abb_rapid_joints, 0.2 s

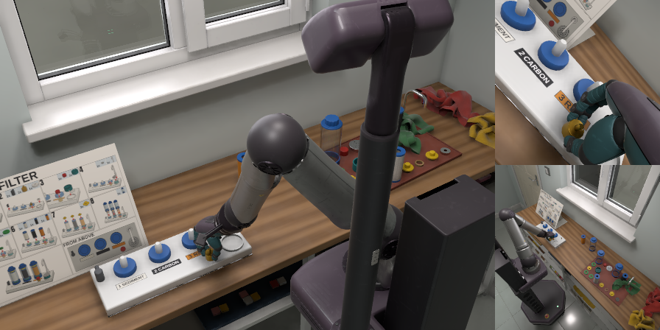R joints -78 39 -41 128 157 13 -121, 395 249 852, 0 0 -100, 96 28 0, 17, tips 15 30 124, 24 61 125, 8 63 125, -9 40 58, -21 39 53. Torso joints 672. Base. Camera -507 595 1868, 70 -37 -61, -49 -87 -4
MoveAbsJ [-77.7,39.2,-41.4,128.2,156.9,13.3,-121.3], vmax, fine, tool0;
g_MoveTo 17.0;
Set_thumb [15.2,29.9,123.8];
Set_index [24.2,61.0,124.9];
Set_middle [7.8,62.7,125.0];
Set_ring [-9.5,39.7,58.0];
Set_little [-20.9,39.3,52.7];
Set_torso [672.0];
Set_base [0.0,0.0,0.0];

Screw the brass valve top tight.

MoveAbsJ [-80.3,40.2,-43.3,128.0,158.6,11.9,-119.6], vmax, fine, tool0;
g_MoveTo 2.4;
Set_thumb [18.7,62.3,109.3];
Set_index [20.6,46.7,118.9];
Set_middle [5.8,45.0,116.8];
Set_ring [-10.4,40.5,56.6];
Set_little [-20.7,40.0,52.2];
Set_base [-0.2,-0.2,0.0];
